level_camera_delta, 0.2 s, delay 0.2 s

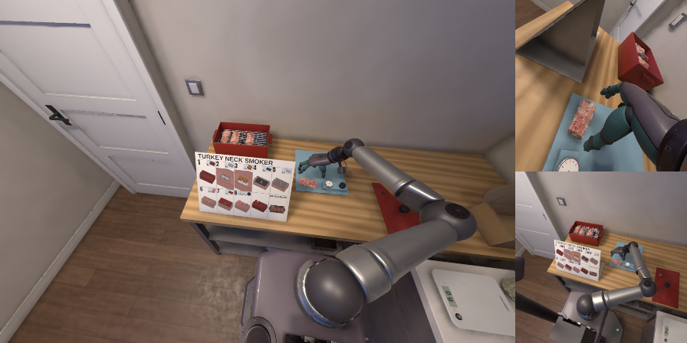R 273 703 517, 0 100 0, -95 0 32, 96, tips 15 -11 123, 24 105 125, 7 105 125, -10 40 66, -21 39 60. Base. Camera 792, 0 80 60, 100 0 0

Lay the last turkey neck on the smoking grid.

R496517487501501500500t500500500i500500500m500500500r500500500l500500500
